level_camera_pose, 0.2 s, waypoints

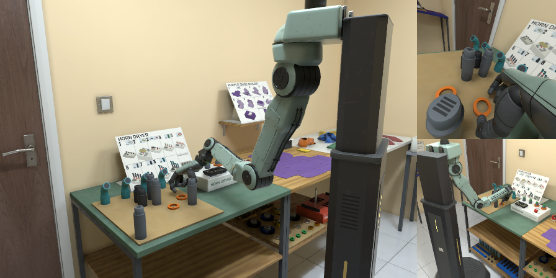R -134 550 1392, -12 94 -31, -93 0 36, 37, tips 20 18 137, 20 95 138, 8 52 89, -13 49 80. Base. Camera 584, 0 21 98, 100 2 0
R466638598488594469407500536037t500500500i500500500m500500500r500500500 B500500500

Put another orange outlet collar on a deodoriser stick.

R466639598488594469407500536036i500499499r500500499
